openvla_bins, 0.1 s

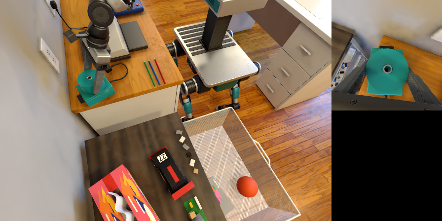R -291 -111 662, -39 65 65, -54 -74 41, 87. Camera 1421, 2 -49 -87

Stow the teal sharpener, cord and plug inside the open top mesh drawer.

128 125 123 128 128 128 154
